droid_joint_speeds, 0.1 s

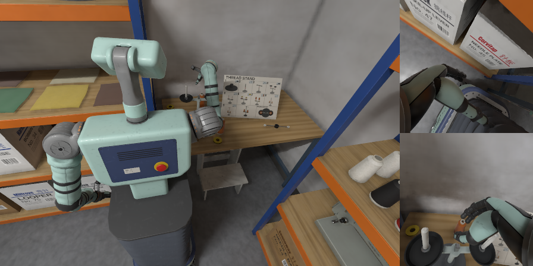R joints 42 27 16 109 66 -125 87, 566 -321 1065, 27 37 -89, 86 -51 5, 29, tips 12 19 104, 20 60 105, 5 60 105. L joints -10 18 -5 53 94 -47 30, 195 261 505, 6 -90 -43, -42 -42 81, 81, tips 13 10 103, 18 -89 104, 3 -89 105. Torso joints 264. Base. Camera -460 -79 1657, 69 -19 -70, -21 -98 6

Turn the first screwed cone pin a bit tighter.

[0.09, 0.34, 0.03, -0.31, 0.32, -0.18, -0.53, 0.65, 0.000, 0.000, 0.000, 0.000, 0.000, 0.000, 0.000, 0.000, 0.000, 0.00, 0.00, 0.00, 0.01, 0.00, 0.00, 0.00, 0.00, 0.000, 0.000, 0.000, 0.000, 0.000, 0.000, 0.000, 0.000, 0.000, 0.000, 0.000, 0.000, 0.00]
